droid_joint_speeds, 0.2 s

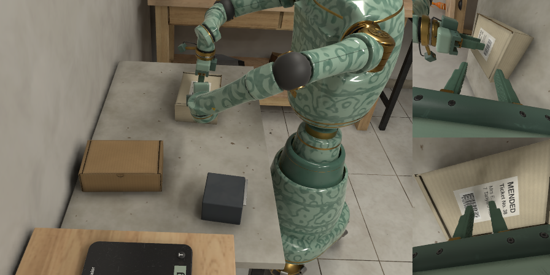R joints 72 28 -74 103 104 -120 127, 472 -107 97, 8 -2 -100, -28 -96 0, 28. L joints 107 27 -138 82 -145 -55 161, 507 43 154, -13 -90 -42, 6 41 -91, 50. Torso joints 317. Base. Camera 752 1170 911, -19 -76 -63, -98 20 5

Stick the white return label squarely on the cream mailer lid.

[0.25, 0.47, 0.10, 0.54, 0.56, -0.27, 0.24, 0.91, -0.01, -0.01, 0.00, -0.02, 0.00, 0.00, 0.01, 0.55, 0.001, 0.000, 0.000, 0.00]
